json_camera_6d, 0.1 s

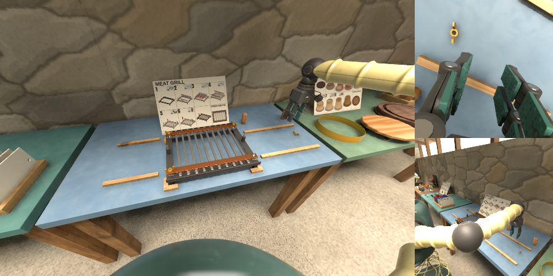R 450 -118 738, -1 76 65, -92 25 -30, 40. Base. Head 0 41. Camera 522, 0 -76 -65
{"arm": {"position": [0.450, -0.118, 0.738], "rotation": [0.386, 0.604, -0.698, -0.923, 0.246, -0.297], "gripper": 0.040}, "base": [0.000, 0.000, 0.000], "head": [-0.001, 0.708]}

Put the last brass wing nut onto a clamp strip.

{"arm": {"position": [0.502, -0.115, 0.739], "rotation": [0.469, 0.576, -0.670, -0.883, 0.305, -0.356], "gripper": 0.040}, "base": [0.000, 0.000, 0.000], "head": [-0.004, 0.708]}
